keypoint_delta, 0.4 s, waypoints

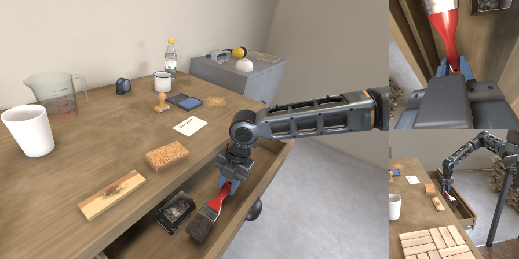R 154 475 400, 0 100 -1, -82 1 57, 30. Camera 562, 6 56 83, 99 -10 0

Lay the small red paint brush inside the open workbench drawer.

R500562498475501518525501484
